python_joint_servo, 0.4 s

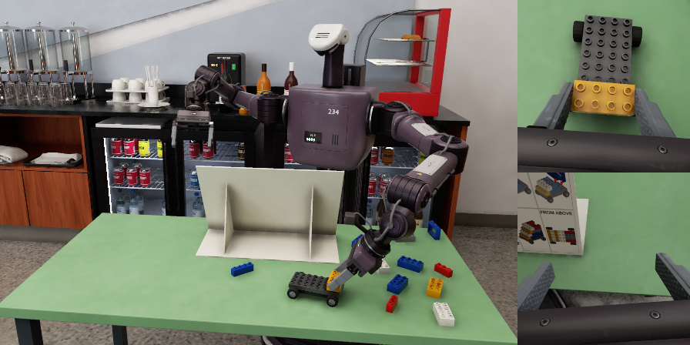R joints 90 128 -61 136 -66 29 -95, 343 -395 268, 60 28 -75, 46 -89 4, 110. L joints 79 41 -84 57 -69 29 -155, 617 203 54, 7 -62 -78, -99 -10 -1, 63. Torso joints 582. Base. Camera 1603 459 633, -86 -41 -29, -43 90 1
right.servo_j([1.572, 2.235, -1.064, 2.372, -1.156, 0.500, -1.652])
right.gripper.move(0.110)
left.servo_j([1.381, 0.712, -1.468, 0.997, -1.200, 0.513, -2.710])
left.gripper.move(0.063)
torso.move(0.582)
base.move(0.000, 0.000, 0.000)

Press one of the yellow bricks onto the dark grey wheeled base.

right.servo_j([1.567, 2.223, -1.062, 2.367, -1.157, 0.494, -1.647])
left.servo_j([1.376, 0.688, -1.498, 0.962, -1.189, 0.509, -2.722])
left.gripper.move(0.052)
